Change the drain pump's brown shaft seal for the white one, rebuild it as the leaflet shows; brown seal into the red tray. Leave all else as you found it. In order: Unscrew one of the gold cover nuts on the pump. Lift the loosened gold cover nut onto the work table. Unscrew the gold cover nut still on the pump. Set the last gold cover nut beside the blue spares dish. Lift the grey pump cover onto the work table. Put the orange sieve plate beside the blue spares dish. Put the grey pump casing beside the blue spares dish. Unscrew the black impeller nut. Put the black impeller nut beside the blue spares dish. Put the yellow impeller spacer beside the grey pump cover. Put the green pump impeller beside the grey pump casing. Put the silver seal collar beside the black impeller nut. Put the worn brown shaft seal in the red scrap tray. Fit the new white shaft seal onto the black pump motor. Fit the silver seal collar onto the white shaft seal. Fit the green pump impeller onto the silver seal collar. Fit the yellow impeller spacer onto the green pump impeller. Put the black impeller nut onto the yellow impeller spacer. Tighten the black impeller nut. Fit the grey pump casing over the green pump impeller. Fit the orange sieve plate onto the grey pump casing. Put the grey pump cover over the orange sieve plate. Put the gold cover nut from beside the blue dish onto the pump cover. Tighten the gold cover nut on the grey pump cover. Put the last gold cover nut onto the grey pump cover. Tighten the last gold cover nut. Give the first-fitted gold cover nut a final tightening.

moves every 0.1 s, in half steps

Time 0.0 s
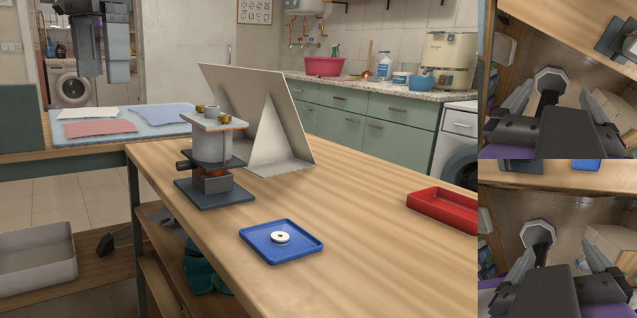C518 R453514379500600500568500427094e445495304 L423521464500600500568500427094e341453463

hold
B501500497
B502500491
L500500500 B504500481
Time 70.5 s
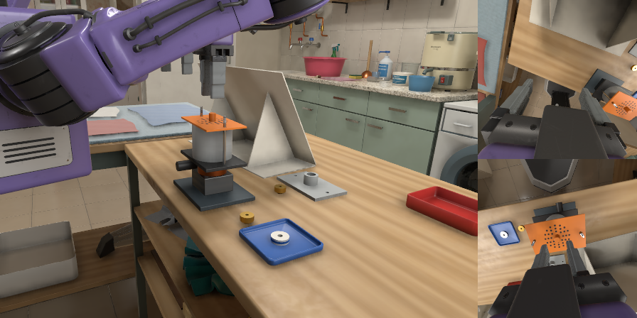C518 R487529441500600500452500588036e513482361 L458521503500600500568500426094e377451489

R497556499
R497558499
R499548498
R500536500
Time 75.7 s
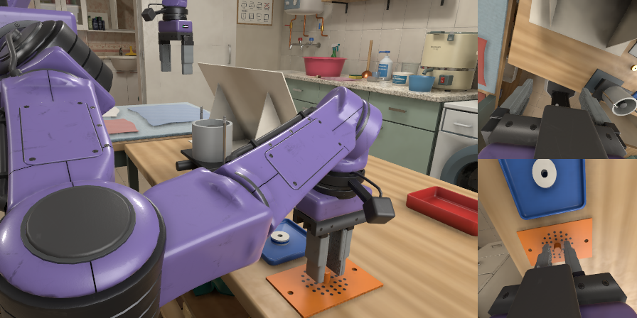C518 R533578361500600500588500547027e478535299 L458521503500600500568500426094e377451489

R476402543
R458388572
R444388596
R434396611498500501540
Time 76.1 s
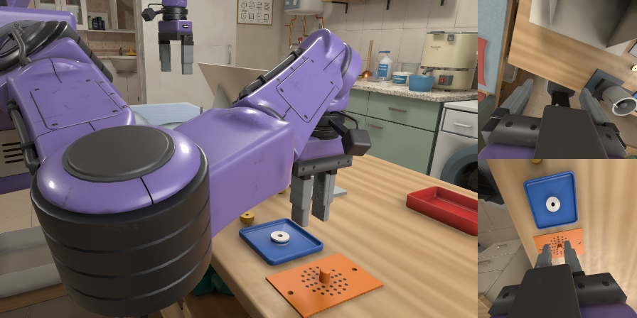C518 R527561372501600500588499547030e485526300 L458521503500600500568500426094e377451489

R430406620499500503540
R428414624499500503540
R425418628501500502527
R425422630
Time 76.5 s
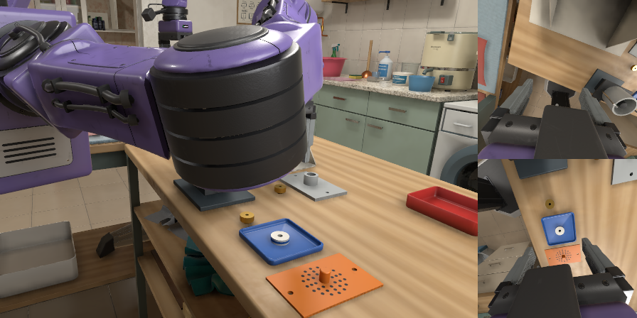C518 R515546392500600499588500547094e499511310 L458521503500600500568500426094e377451489

R421428632
R420432635
R420436638
R420442638
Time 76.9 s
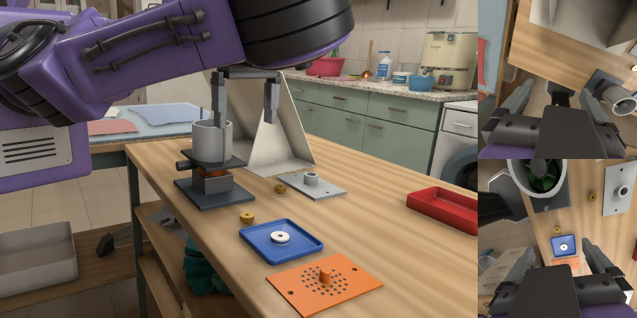C518 R503535414500600499588500547094e510493329 L458521503500600500568500426094e377451489

R419450641
R422464634e502424641
R430482623e496446631
R443504594e497472600
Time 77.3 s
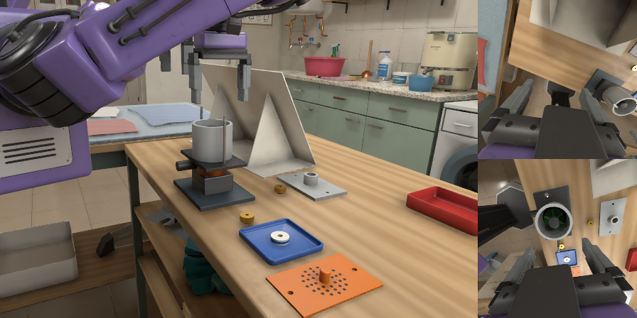C518 R490530435500600499588500547094e511478352 L458521503500600500568500426094e377451489

R465522559e500492564
R484528528
R496522509
R499510503
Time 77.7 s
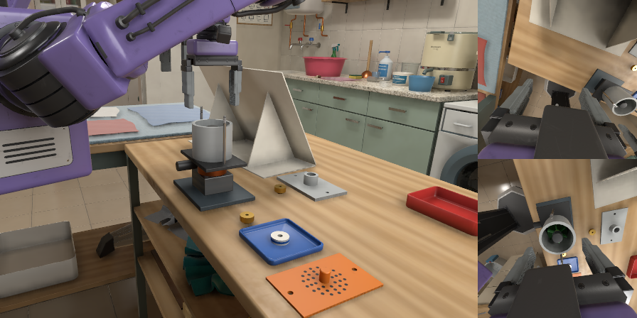C518 R487534441500600500588500547094e511477360 L458521503500600500568500426094e377451489

hold
hold
hold
hold
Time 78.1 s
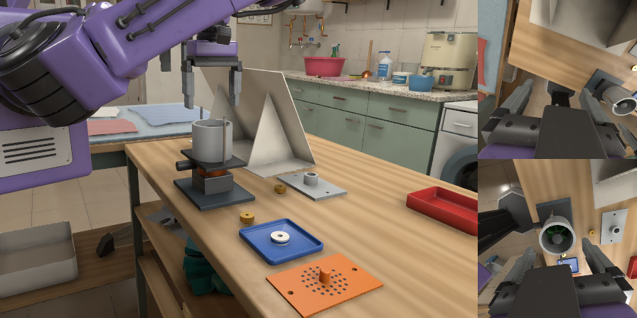C518 R487534441500600500588500547094e511478360 L458521503500600500568500426094e377451489

R500522500
R500546500
R500564500
R500566500e515532505
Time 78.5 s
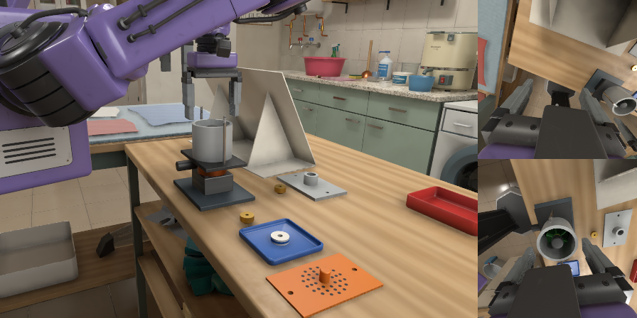C518 R487541441500600500588500547094e512480361 L458521503500600500568500426094e377451489

R499556498
R499542498
R499524498
hold
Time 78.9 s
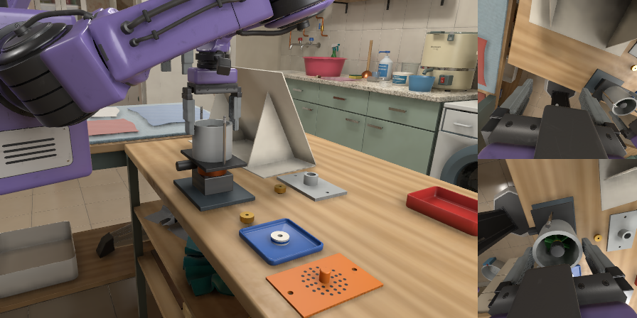C518 R487547441500600500588500547094e514483362 L458521503500600500568500426094e377451489

hold
hold
R501500502500500500460
R501500502500500500460
R500500500500500500460
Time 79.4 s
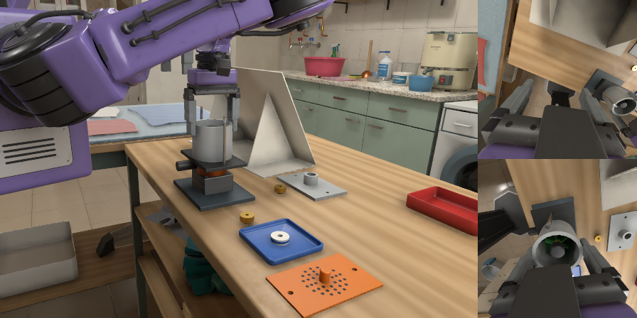C518 R487547441500600500588500547087e514484362 L458521503500600500568500426094e377451489

R500500500500500500490
R500496500500500500490
R500472500500500500490
R500444500
R498412501e484464493
